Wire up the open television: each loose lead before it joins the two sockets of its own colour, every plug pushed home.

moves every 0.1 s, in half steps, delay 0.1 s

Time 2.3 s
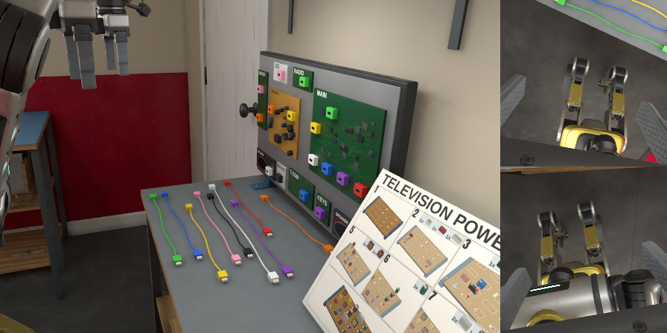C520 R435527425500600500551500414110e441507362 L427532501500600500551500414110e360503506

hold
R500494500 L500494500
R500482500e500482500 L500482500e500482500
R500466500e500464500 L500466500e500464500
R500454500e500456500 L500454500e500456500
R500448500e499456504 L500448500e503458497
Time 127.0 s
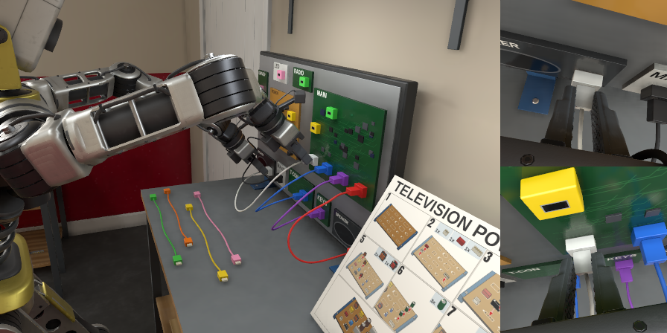C520 R542580481563572528540501408017e496524396 L519611544563575523535499406017e418543541

hold
R500500500500500500513 L500500500500500500513
hold
hold
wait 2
R498494499 L496494499
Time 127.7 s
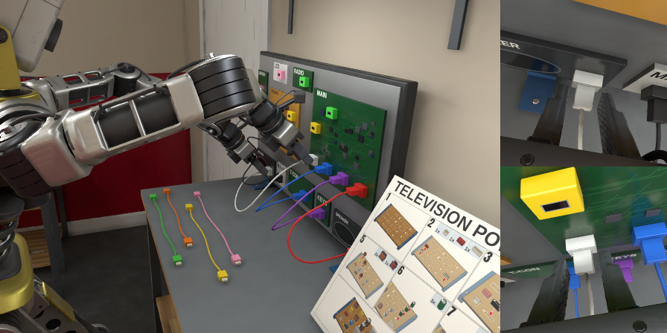C520 R541580481563572528540501408030e496524396 L519611544563575523535499406029e418543541

R493484496 L491484496500498500500
R483476492 L481474499500496500500
R476474486500504500500 L472472503500494500500
R477478477500514500500 L464480520500486500500
R482488472500524500500 L458490536500476500500
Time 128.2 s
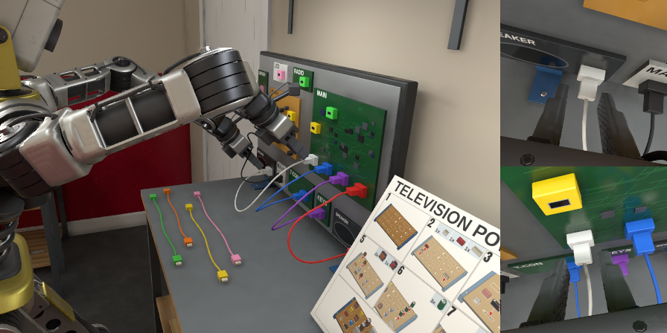C520 R538574479564572527538502407030e495521394 L514606544562574525538499408029e415539543

R489498466498532501500 L450502544500468500500
R492506463498536501500 L443510544502464499500
R494508460500538500500 L434518532502462499500
R495506460500538500500 L430522517502460499500
R495504460498538501500 L429522498502460499500
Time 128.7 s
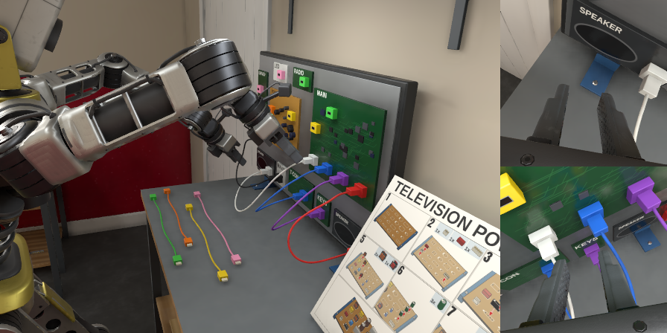C520 R535575469569572506507501400030e494519395 L498608554552574544565500424030e408537548

R494506460498540499500 L429524484500462500500
R491508459499540498500 L433524472500462500500
R491506459500538500500 L437524465502460501500e520504489
R491506459498538501500 L443524455502460501500e530506482
R492508461498538501500 L447524450502460499500e536514478
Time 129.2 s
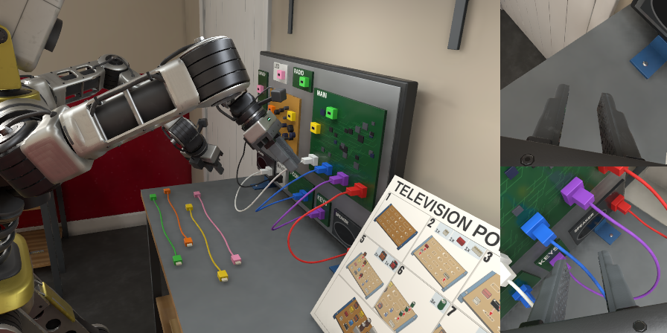C520 R533576458567572481471501404030e494518398 L480614548533573560588500452030e408538548

R490508461500538500500 L452522444502462499500e540518473
R489506459499538498500 L455520440501462502500
R489506459498538499500 L462516436500460500500
R490506461498538501500e499500511 L470516434502460499500
R490506463500538500500 L477516430502462499500
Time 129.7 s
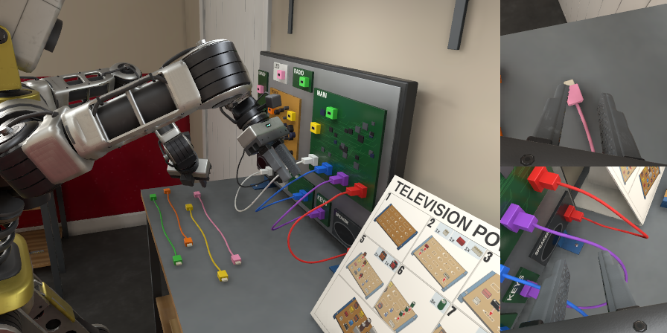C520 R530578447556571457439500421030e494519401 L468619532509572569599500487030e419543541

R491504465499536498500 L483512428502462499500
R490504472498528501500e502504499 L492508430500462500500e548514440
R493504481498520501500e502504501 L499506434500466500500e545504436
R497502488500512500500 L503504448502472499500e535502445
Re500500500 L502504462500480500500e524496458
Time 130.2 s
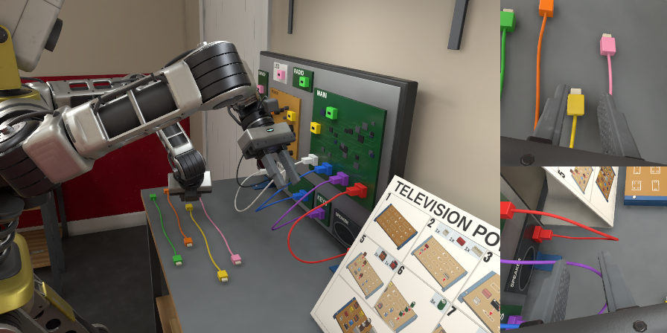C520 R528579440543571444421500439030e494520402 L465621513486571569598499521030e431549526

L503502481e512492476
L502500493500498500500
hold
hold
hold
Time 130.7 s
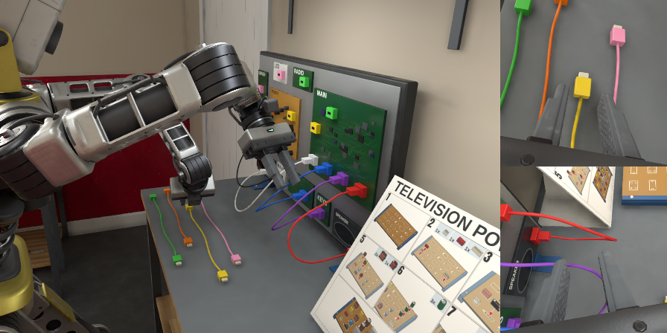C520 R528579439542571444420500440030e494521402 L466622510481571568596499527030e435548520

L499504504
L496516516
L492528525499500502500
L494528522
L498522515
L500512506
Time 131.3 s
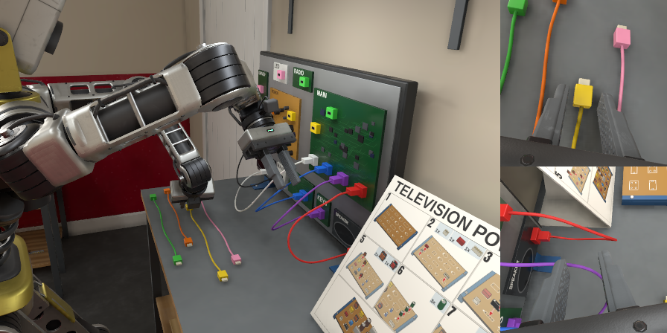C520 R528579439542571444420500440030e494521402 L465626514480571568596500527030e433550522

L499504502
hold
hold
L500500500500500500470
hold
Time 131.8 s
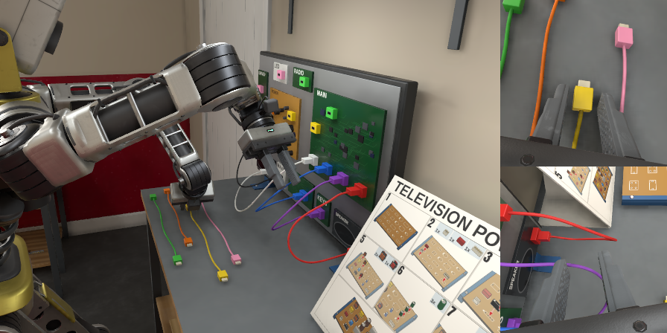C520 R528579439542571444420500440030e494521402 L465628515481571568596500527030e433551522

hold
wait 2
L501492498500502500500
L501484498500504500500
L501478496500508500500
L501476496500516500500
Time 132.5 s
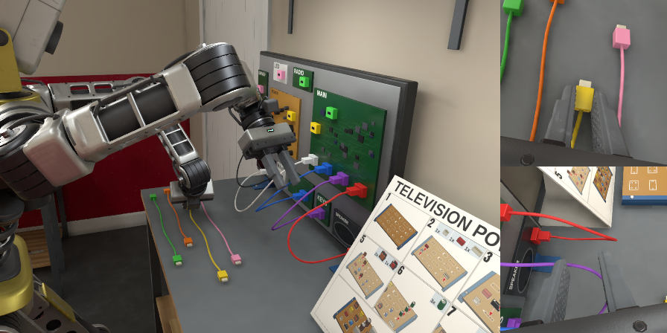C520 R528579439542571444420500440030e494521402 L465626514482571568597500526017e433550522

L503482495502526499500
R498502499 L503490495500534500500
R484508496 L503496497500536500500
R467516492 L503496497500538500500
R445534488 L505496495500538500500
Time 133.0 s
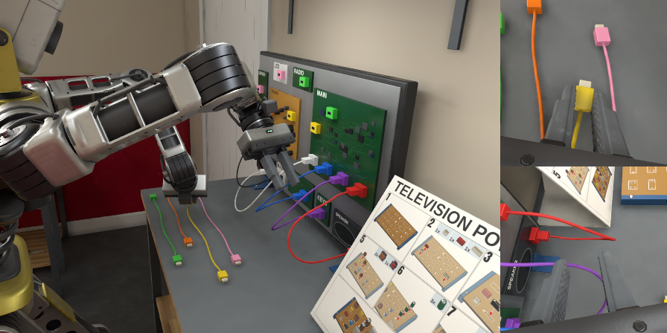C520 R526580439542571444420500440030e494521401 L465622513499571571600500501017e432544524

R428552486 L504496493500538500500
R425570489 L503498495500538500500
R426582493 L502498493500538500500
R431588498 L504496493500538500500
R435592499 L504496493500538500500
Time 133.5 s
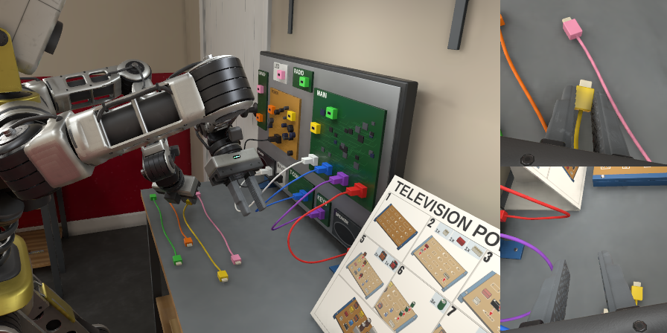C520 R509595436543571444420500440030e496526403 L466621511525571566594500465017e429539527

R440592499 L502496491500538500500
R445588502 L502498491500538500500
R457570503e496540540 L502498491500538500500
R471550501 L502496493500536500500
R486526502 L500496494498528501500
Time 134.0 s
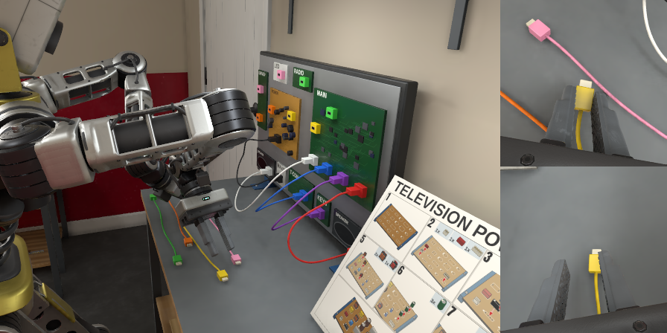C520 R493618436543571443420500440030e497539414 L467621509547570554575500434017e425534531

R494510500 L500498494498520501500
L499500496500510500500
R500500500
hold
hold
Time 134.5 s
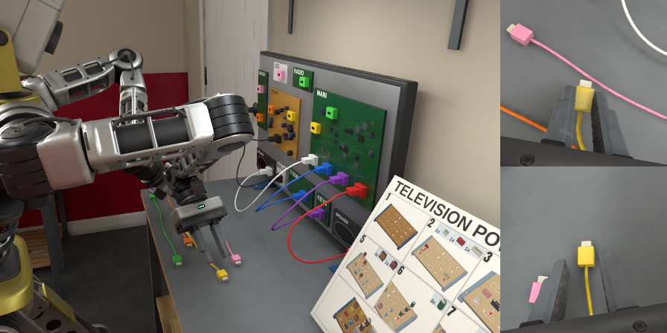C520 R491622436542571444420500440030e497541416 L467620508554571545564500423017e422532534

R506514492500510500500
R512526482500518500500
R512528482500514500500
R507522488500508500500
R504514493
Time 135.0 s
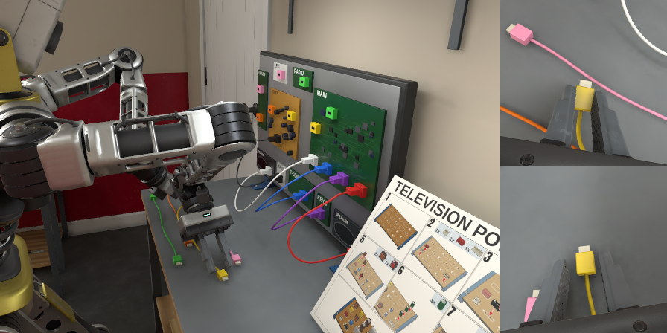C520 R493626434537571440415500448030e497544414 L467620508554571545564500423017e422532534

R501508498
hold
R500500500
R500500500500500500470
hold
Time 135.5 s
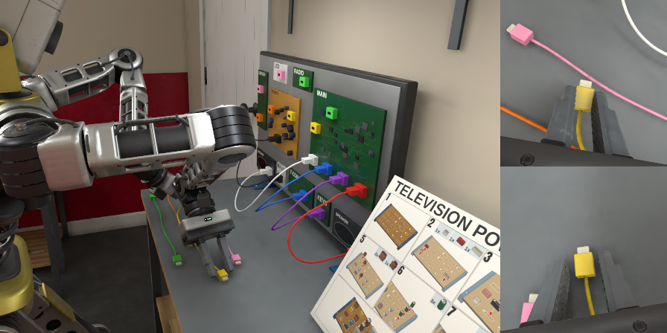C520 R494628433536571440414500448029e498546414 L467620508554571545564500423017e422532534

R500500500
hold
L502498501500502500500
R499492502 L513486503500504500500
R496480507500498500500 L526470503500506500500
R497462511500492500500 L545448505500508500500
R500446515500484500500 L560432509500512500500
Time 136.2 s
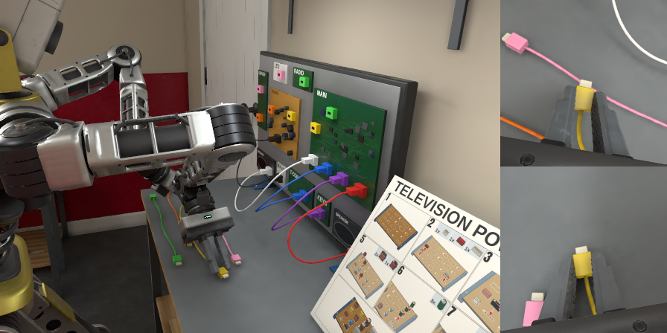C520 R493626434537571440415500448017e497544414 L470617508556571544562500422017e421529534

R509434518500476500500 L570420508500514500500
R518428520500468500500 L573416510500514500500
R526426526500464500500 L575414509500514500500
R531428531499462498500 L575414509500514500500
R536432536498462499500 L573414510500514500500
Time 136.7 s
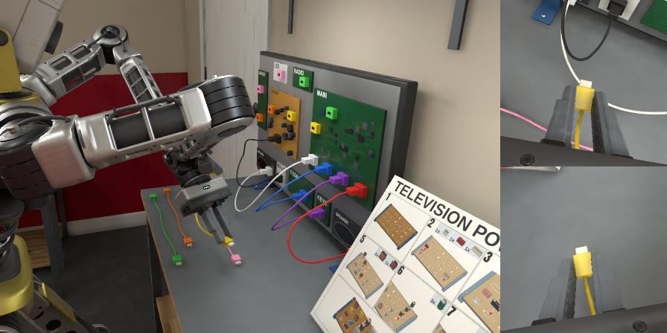C520 R497608439550571451430500429017e496532411 L488596511560571537552500415017e414517534

R539434539498462501500 L573414511500514500500e492472486
R540436543500462500500 L575416509500516500500
R543440544502460499500 L572416508502516499500
R544444548500460500500 L564426508501514498500
R544444550500462500500 L554436508499510498500
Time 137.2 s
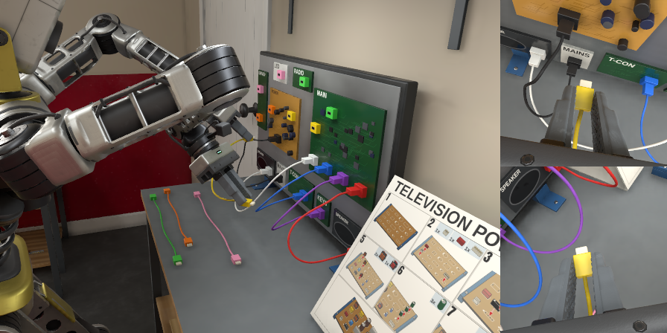C520 R507591450565571472460500408017e494521404 L508573513564571529540500409017e413511530

R545446552500462500500 L537458507500508500500
R547448552500462500500 L521478503
R547450552502460499500 L508492500
R547450554502460499500e494488479
R547452554499462498500
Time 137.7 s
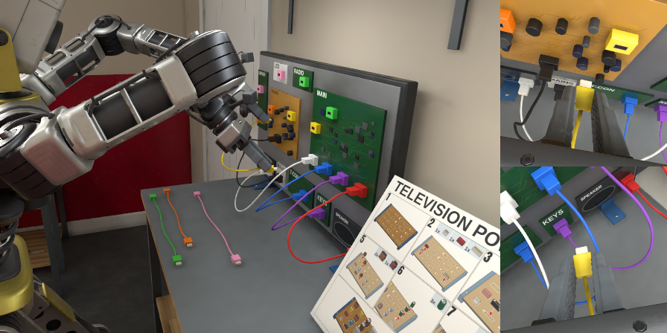C520 R520576464570571496495500400017e492516398 L517563515566571525535500406017e415512528

R545456554499462498500
R544460550500464500500
R541464545500468500500
R528474534502476499500
R516484521502484499500
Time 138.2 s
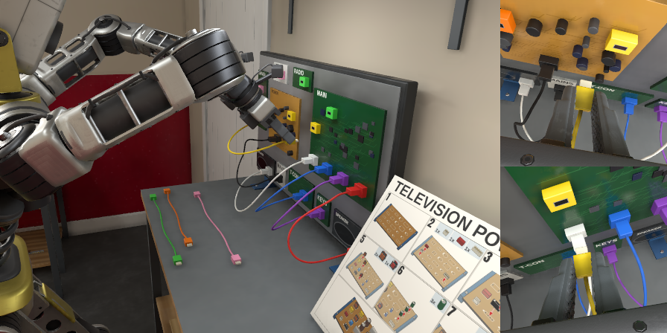C520 R532565477568571520528500404017e492516395 L517563514566571525535500406017e415512528

R507492511
R503498503
hold
hold
R510494497499500502500
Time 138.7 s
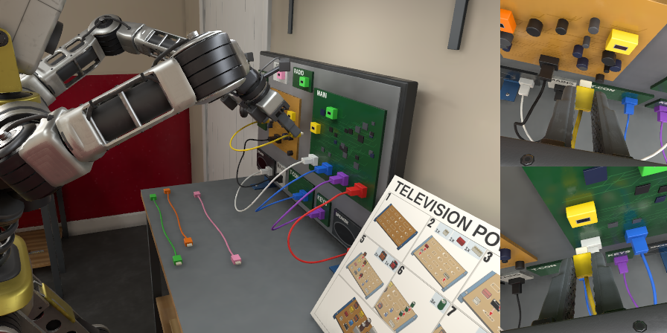C520 R534562481566571525535500406017e492516395 L517563515566571525535500406017e415512528

R520488497495498505500
R522486498496498507500
R520488499497500505500
R517492502
R513496503
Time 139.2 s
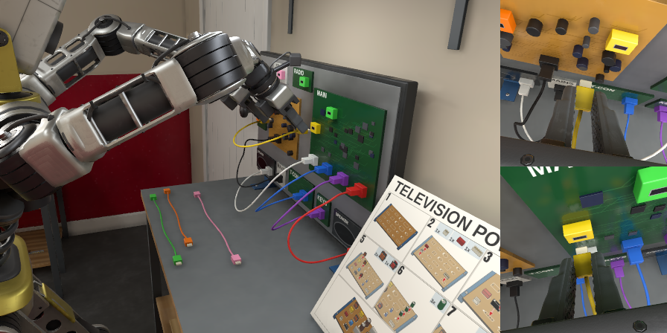C520 R538560480563574523535499407017e493516396 L517563515566571525535500406017e415512528

R511498503
R511500503
R511500503
R515502502
R521502503
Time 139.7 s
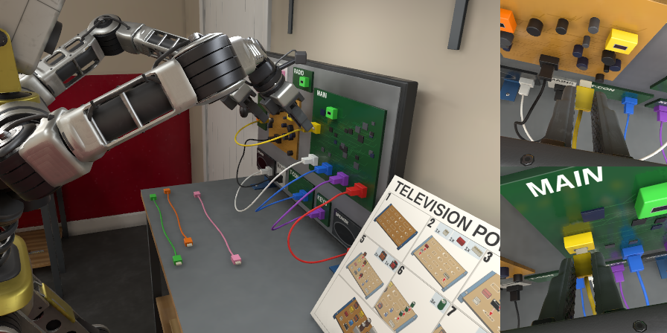C520 R541559481563574523536499407017e493517397 L517562514566571525535500406017e415512528

R526502503
R525502502
R519502501
R516502500
R513502501
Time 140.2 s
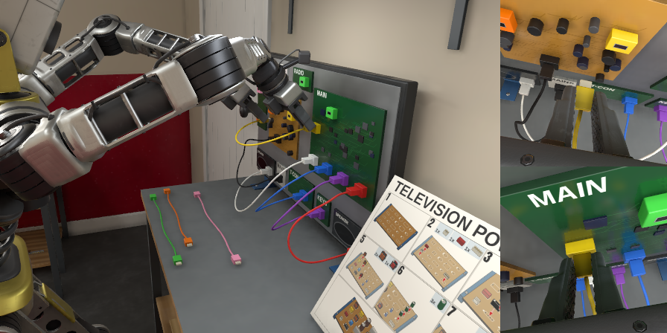C520 R542559481562575523536499407017e493518398 L517562514566571525535500406017e415512528

R508502500
R504502499
hold
hold
hold
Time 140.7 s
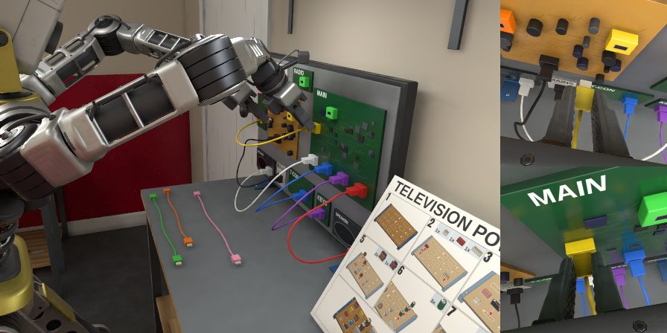C520 R542559481563574523536499407017e493517398 L517563515566571525535500406017e415512528

R504502499500500500513
hold
hold
hold
R496496499 L503500497
R491490498 L508500492
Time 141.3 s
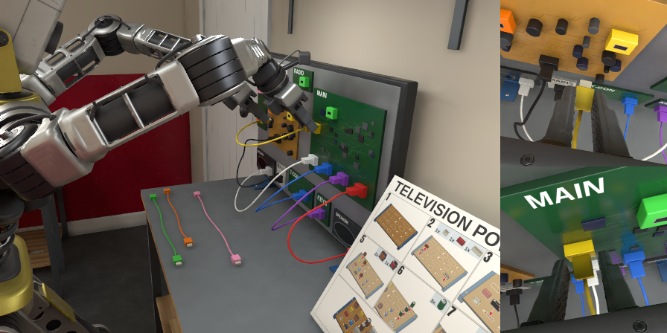C520 R543559481563574523536499407030e493518398 L517563515566571525535500406017e415512528

R483482492 L516500483
R474474482 L524500475
R473474468 L526500472
R473480453e491482453 L520500476
R479488452 L514500484
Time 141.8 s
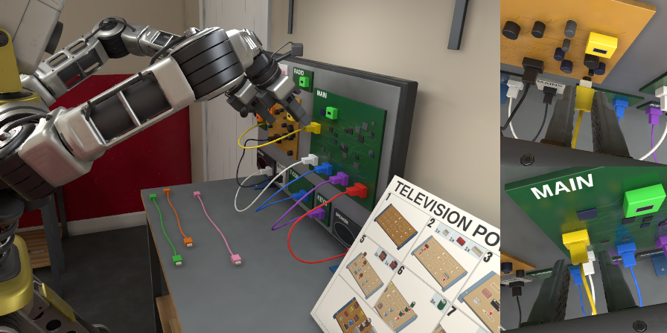C520 R538555477563574524536499407030e492515393 L522563510566571525535500406017e420513524

R486494462
R492500477
R497502490
L500500500
hold
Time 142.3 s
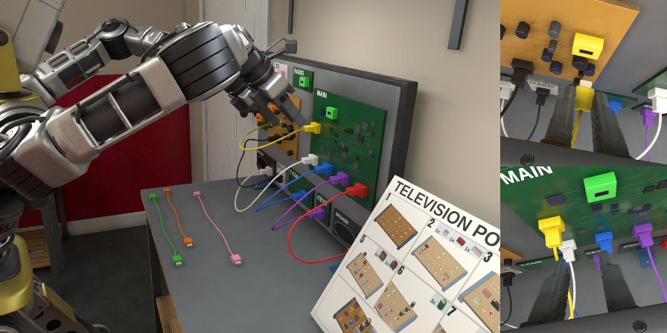C520 R534553469563574524536499407030e491513384 L524563508566571525535500406017e422513522

hold
L508492506497500505500
L516484512496500507500
L519484516496500509500
L516486512498500507500
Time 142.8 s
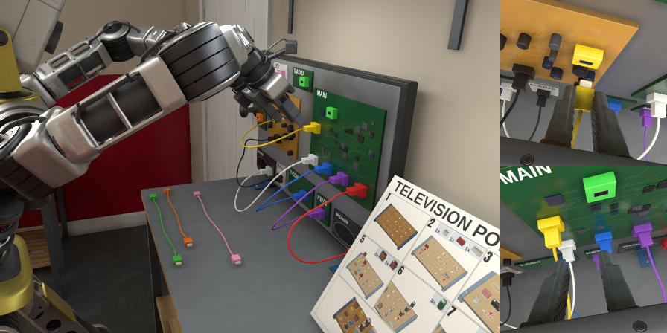C520 R534553469563574523536499407030e491513384 L526561509563574523535500406017e423515521

L515490508499500504500
L512498507
L512500505
L509498504
L512500505
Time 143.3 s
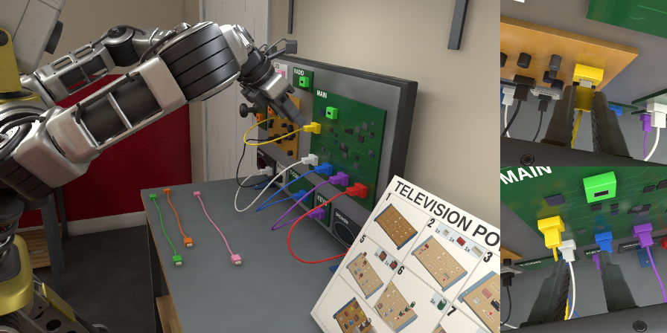C520 R534553469563574523536499407030e491513384 L529559511561576523535500406017e426517519

L512500507
L517500510499500498500
L520500511
L520500511
L515500508
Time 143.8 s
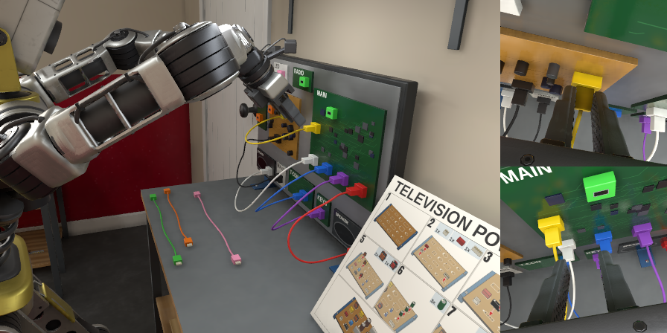C520 R534553469563574523536499407030e491513384 L531559512560577522535500406017e428519517

L512500507
L510500506
L507500502
L504500501
hold
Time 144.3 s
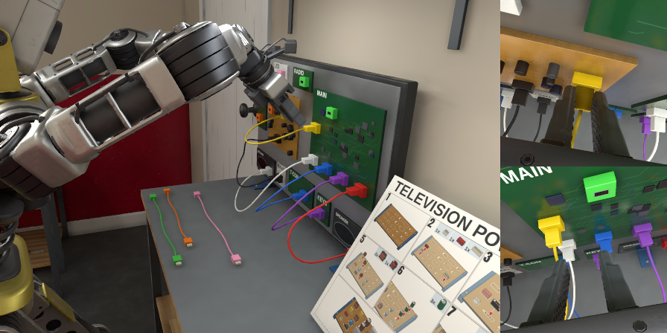C520 R534553469563574523536499407030e491513384 L531559512560577522535500406017e428519517

hold
L502500499500500500500
hold
hold
R500500500
L500500500
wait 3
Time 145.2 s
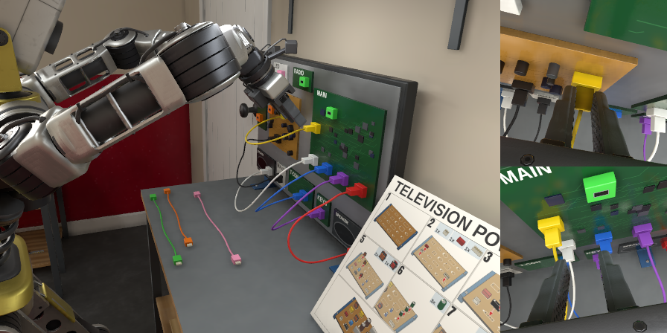C520 R534553469563574523536499407030e491513384 L531559512561576522535500406017e428519518

L500500500500500500513
hold
hold
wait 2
R498504492500504500500 L498496499
R494510479500510500500 L493488498
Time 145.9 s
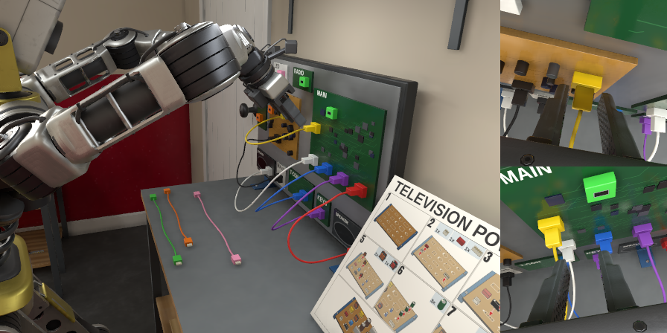C520 R534553469563574523535499406030e491513384 L531559512561576522535500406030e428519518

R484522465500518500500 L485480498
R471536454499528498500 L475476498500496500500
R458548451498536499500 L467482509502488499500
R447556456498538499500 L462492527502480499500
R441560464499538498500 L457510540502472499500
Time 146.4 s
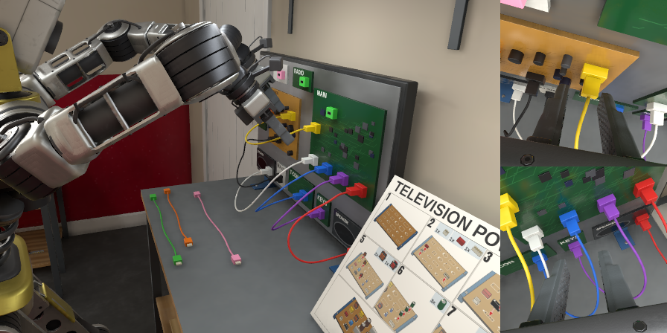C520 R527562458567574507512499401030e490513382 L525554513560576527540501408030e424514520

R438562469500538500500 L453526550504466499500
R435562474500540500500e501498551 L451536548505464497500
R434564476500540500500 L448540545505462497500
R432562479499540498500 L445542544504460499500
R433562481500540500500 L444544540504460499500
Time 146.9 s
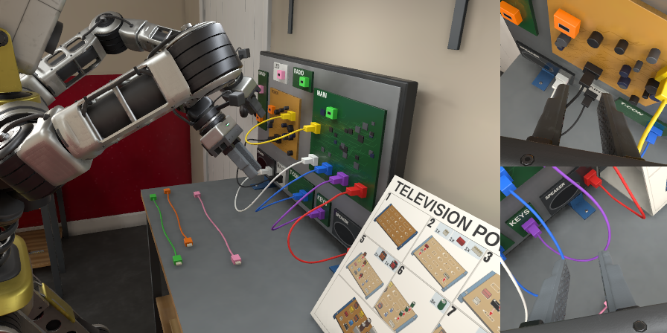C520 R509579451566573483476499403030e491513393 L511562526549573547568502426030e418510524

R431564483500538500500 L446546537504462499500
R430564486500538500500 L445546535504462499500
R430564488500540500500 L442548532504462499500
R431564491499540498500e486524578 L442548530504462499500e506518513
R431564496499538498500e478518580 L443548528503462497500e508524514
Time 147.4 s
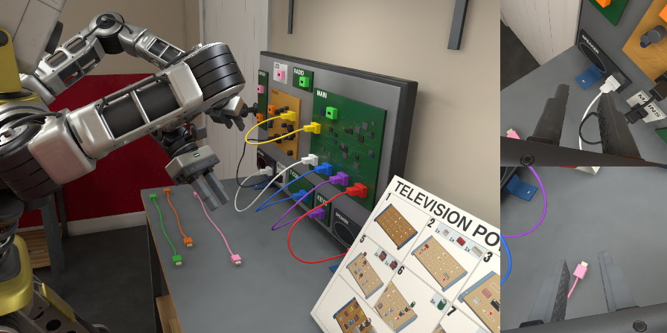C520 R490596446556572460443499418030e492521412 L496575535530570564589503455030e417510525

R432564500500538500500e482534571 L443550526505462497500e509534518
R432566502500540500500 L444550521506462498500e511538518
R434566507500538500500 L443552519504460499500
R440562514500536500500 L443552517504460499500
R449556520500534500500 L443554511504462499500
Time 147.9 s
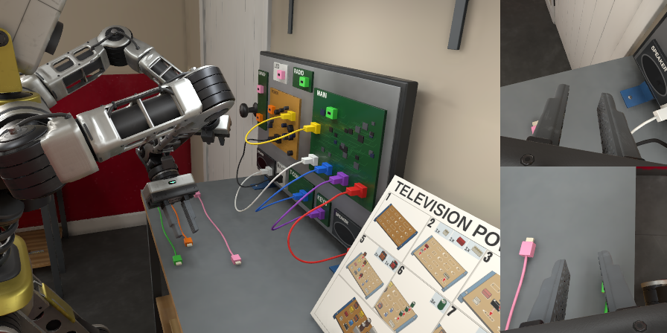C520 R472614447540571442418499443030e487532431 L481589541506567574599502490030e419518529

R464544520500526500500 L451552501504464499500
R479526514502514499500 L458546490504466499500
R491512506502506499500 L470536481504472499500
R497504503 L484522479504480499500
L493512488502488499500
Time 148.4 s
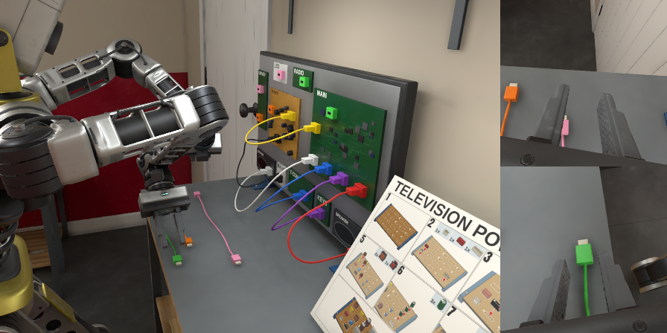C520 R465622451530571436409500458030e484542438 L470601540484564575598500520030e424526528

hold
hold
R501502498
R508514485
R512528476
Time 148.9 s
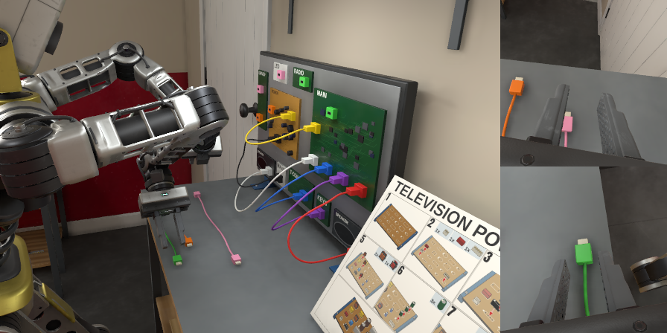C520 R465622451530571436410500457030e484542438 L469602539482564575597500524030e426528527

R511528478
R507520488499502498500
R505512495
R501504498500500500500
hold
